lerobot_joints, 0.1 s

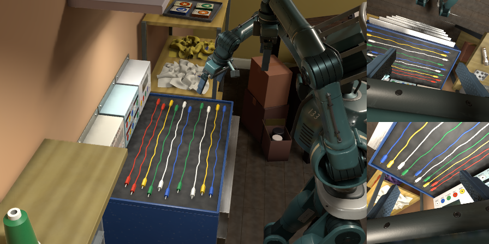R joints 136 43 -117 110 103 -88 93, 454 -226 216, 26 -19 -94, 57 82 -1, 110. L joints 159 3 -106 69 -22 106 -113, 287 -34 437, 0 0 -100, 0 100 0, 110. Torso joints 442. Base. Camera 419 1268 1082, 7 -82 -57, -99 -10 3
{"right_j1.pos": 135.7, "right_j2.pos": 43.4, "right_j3.pos": -117.2, "right_j4.pos": 109.7, "right_j5.pos": 103.0, "right_j6.pos": -87.8, "right_j7.pos": 93.0, "right_grip.pos": 100, "left_j1.pos": 158.7, "left_j2.pos": 2.6, "left_j3.pos": -105.7, "left_j4.pos": 69.3, "left_j5.pos": -22.0, "left_j6.pos": 105.9, "left_j7.pos": -113.2, "left_grip.pos": 100, "t1.pos": 442.3, "forward.pos": 0.0, "left.pos": 0.0, "turn_left.pos": 0.0}

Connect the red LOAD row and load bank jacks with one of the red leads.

{"right_j1.pos": 135.7, "right_j2.pos": 43.2, "right_j3.pos": -117.1, "right_j4.pos": 109.6, "right_j5.pos": 103.0, "right_j6.pos": -87.8, "right_j7.pos": 93.1, "right_grip.pos": 100, "left_j1.pos": 158.7, "left_j2.pos": 2.9, "left_j3.pos": -105.7, "left_j4.pos": 69.5, "left_j5.pos": -22.1, "left_j6.pos": 105.8, "left_j7.pos": -113.2, "left_grip.pos": 100, "t1.pos": 442.3, "forward.pos": 10.9, "left.pos": -28.8, "turn_left.pos": -0.9}
